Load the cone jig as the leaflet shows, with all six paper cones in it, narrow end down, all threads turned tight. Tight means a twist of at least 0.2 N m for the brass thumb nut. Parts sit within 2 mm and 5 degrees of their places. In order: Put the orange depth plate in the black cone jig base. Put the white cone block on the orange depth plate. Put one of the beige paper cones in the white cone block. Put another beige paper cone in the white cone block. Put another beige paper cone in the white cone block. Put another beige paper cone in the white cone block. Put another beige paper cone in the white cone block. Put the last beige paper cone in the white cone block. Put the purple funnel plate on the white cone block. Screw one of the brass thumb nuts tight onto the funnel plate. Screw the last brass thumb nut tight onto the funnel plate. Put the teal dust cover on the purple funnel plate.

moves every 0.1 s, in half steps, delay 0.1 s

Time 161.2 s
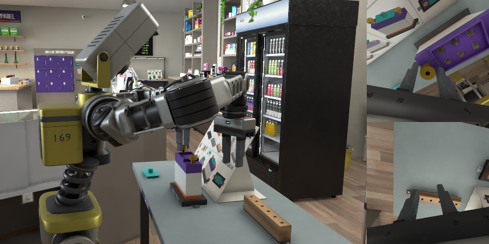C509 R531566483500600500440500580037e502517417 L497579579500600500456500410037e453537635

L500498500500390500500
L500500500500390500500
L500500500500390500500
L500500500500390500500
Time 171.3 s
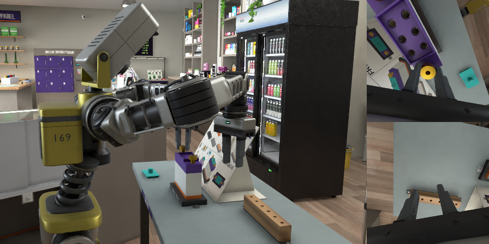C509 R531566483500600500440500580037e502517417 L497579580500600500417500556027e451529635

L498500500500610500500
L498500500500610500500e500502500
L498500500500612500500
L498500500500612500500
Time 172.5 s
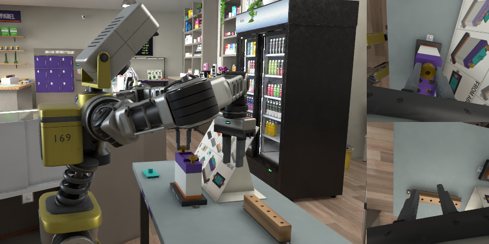C509 R531566483500600500440500580037e502517417 L497579579500600500600500508027e452534635

L500498500500610500500
L500498500500612500500
L500498500500612500500e502500498
L500498500500610500500
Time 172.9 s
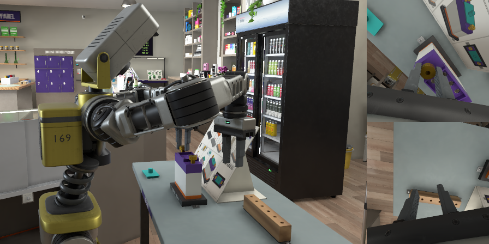C509 R531566483500600500440500580037e502517417 L497580579500600500573500432027e452535635

L500498500500610500500
L500498500500610500500
L500498500500610500500e500500500
L500498500500610500500
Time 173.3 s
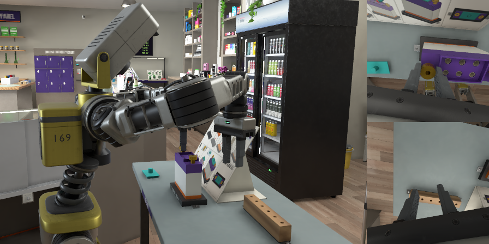C509 R531566483500600500440500580037e502517417 L497580579500600500500500400027e452536635

L500498500500604500500
L500498500500566500500
hold
hold
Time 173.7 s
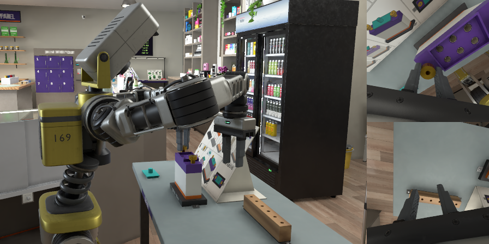C509 R531566483500600500440500580037e502517417 L497580580500600500437500423027e453537635

hold
L500498500500454500510
L500498500500408500500e498494502
L500498500500392500500
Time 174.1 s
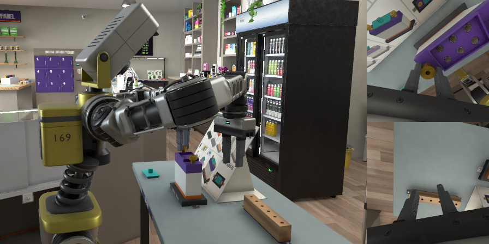C509 R531566483500600500440500580037e502517417 L497580580500600500446500416027e453537635

L500500500500390500500
L500502500500390500500e498494502
L500500500500390500500
L500500500500390500500
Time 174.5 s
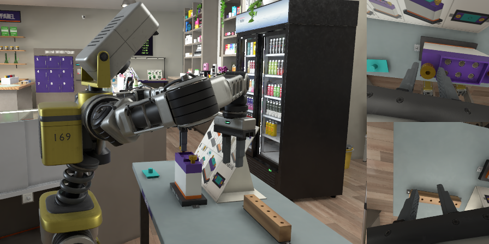C509 R531566483500600500440500580037e502516417 L497579580500600500524500403037e452536635

L500500500500390500500e500492498
Re498502500 L500500500500390500500
L498500500500390500500
L498500500500390500500
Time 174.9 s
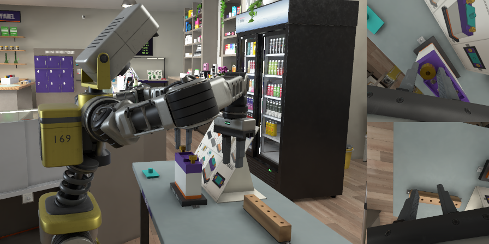C509 R531566483500600500440500580037e502517417 L497579580500600500588500452037e452534635

L500502500500390500500
L502500500500390500500
L500500500500390500500
L500500500500390500500
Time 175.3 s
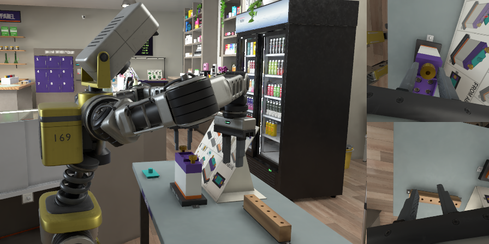C509 R531566483500600500440500580037e502516417 L497579579500600500595500531037e452533635

L500500500500390500500e500488498
L500500500500388500500
L500498500500388500500
L500500500500390500500
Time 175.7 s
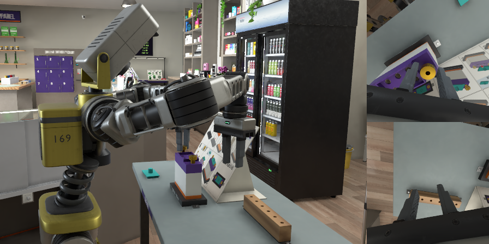C509 R531566483500600500440500580037e502517417 L497580579500600500541500591037e452532635

L500500500500390500500
L500500500500390500500e498492502
L500500500500390500500
L500500500500390500500
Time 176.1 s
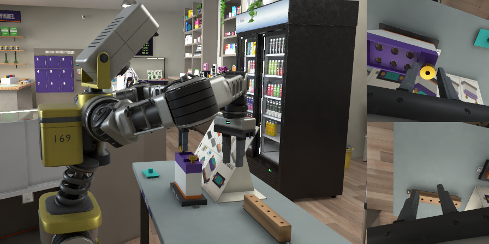C509 R531566483500600500440500580037e502516417 L497579579499600500461499592037e452531635

L500502500500390500500e498492500
L500500500500390498500
L500500500500390498500
L500500500500390500500
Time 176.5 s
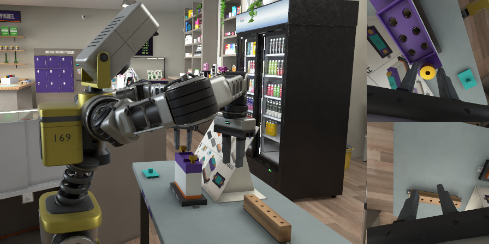C509 R531566483500600500440500580037e502517417 L497580579500600500406500534037e451529635

L500500500500398500500e498488500
L500500500500436500500
L500500500500484500482
L500500500500542500500
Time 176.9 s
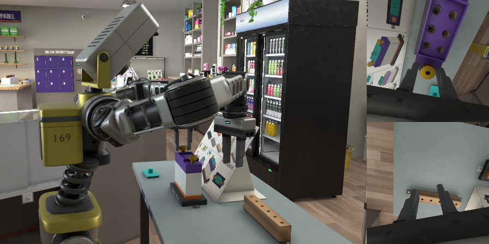C509 R531566483500600500440500580037e502517417 L497580579500600500405500467037e451528635

L500500500500588500500
L500500500500608500500
L500500500500610500500
L500500500500610500490e500502500
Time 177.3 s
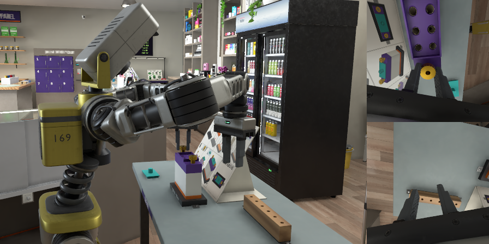C509 R531566483500600500440500580037e502517417 L497580580500600500402500519026e451529635

L498500500500610500500
L498500500500610502500
R500500500 L498500500500610502500
L498500500500610500500
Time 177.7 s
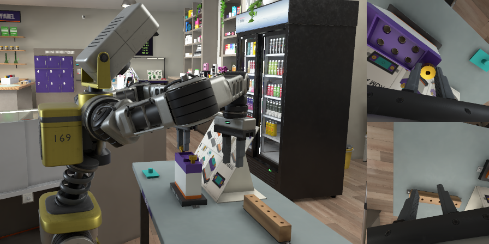C509 R531566483500600500440500580037e502517417 L497580580500600500447500585026e452531635

L498500500500610500500e500502500
L498498500500610502500
L498498500500612502500
L498498500500612500500
